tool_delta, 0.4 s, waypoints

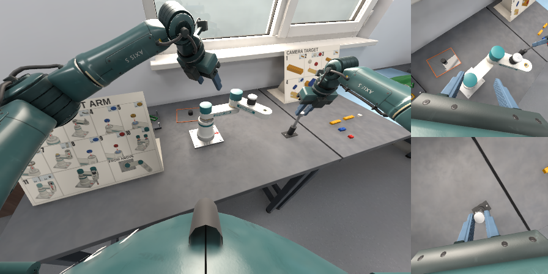R 415 364 513, 2 96 27, 100 -1 -3, 23. L 13 217 476, 35 82 45, 79 0 -61, 67. Base. Head 0 45. Camera 496, 0 71 71, 100 0 0

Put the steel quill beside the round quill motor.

R518488416501500495490 L500500500 B500500500
